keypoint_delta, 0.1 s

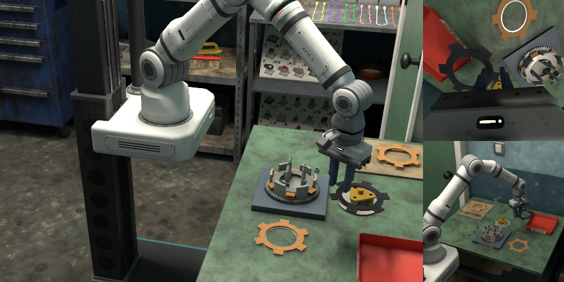R 309 751 1135, -1 100 1, -73 -1 69, 28. Base. Camera 890, 0 49 87, 100 -1 0

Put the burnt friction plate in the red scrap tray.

R537501452480499515522500479 B500500500
